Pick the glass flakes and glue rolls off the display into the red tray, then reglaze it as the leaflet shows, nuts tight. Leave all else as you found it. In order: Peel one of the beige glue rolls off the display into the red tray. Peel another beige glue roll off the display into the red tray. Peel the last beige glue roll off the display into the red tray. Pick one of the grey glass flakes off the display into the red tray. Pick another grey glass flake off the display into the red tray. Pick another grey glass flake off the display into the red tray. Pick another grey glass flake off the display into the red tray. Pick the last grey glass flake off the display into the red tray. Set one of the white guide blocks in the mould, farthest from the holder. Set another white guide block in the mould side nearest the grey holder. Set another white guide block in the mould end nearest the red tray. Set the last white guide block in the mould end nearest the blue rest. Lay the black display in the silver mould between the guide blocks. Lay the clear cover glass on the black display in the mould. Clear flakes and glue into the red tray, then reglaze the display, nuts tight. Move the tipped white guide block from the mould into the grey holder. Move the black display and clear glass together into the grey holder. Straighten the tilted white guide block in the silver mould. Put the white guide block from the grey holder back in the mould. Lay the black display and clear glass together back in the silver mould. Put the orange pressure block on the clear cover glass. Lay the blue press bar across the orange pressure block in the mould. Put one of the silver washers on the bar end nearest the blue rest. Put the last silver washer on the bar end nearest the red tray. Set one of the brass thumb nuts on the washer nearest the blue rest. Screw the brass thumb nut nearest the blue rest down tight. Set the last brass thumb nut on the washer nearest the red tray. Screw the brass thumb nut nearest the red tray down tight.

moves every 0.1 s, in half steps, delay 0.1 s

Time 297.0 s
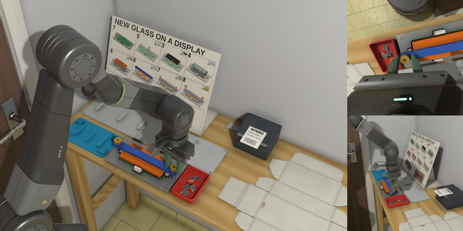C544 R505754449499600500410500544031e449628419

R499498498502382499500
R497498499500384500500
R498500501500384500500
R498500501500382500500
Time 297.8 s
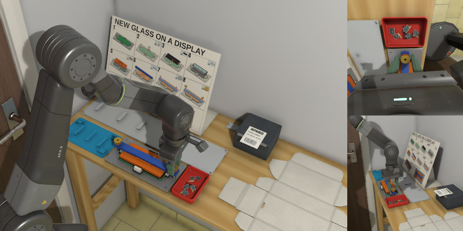C544 R505754449500600500475500403031e449628419

R497500499500382500500
R497500499502390499482
R499498498500430500500
R499498498500482500500
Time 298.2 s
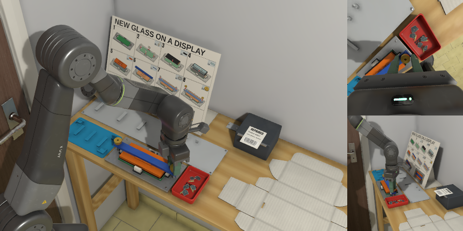C544 R505754449500600500547500412031e449628419

R497500499500544500500
R497500499500592500500
R497500499500614500500
R497500499500620500500
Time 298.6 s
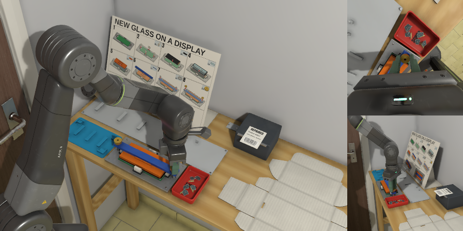C544 R505754449500600500493500400024e449628419

R497500499500618500500
R497500499500618500500
R497500499498618501500
R497500499498618501500
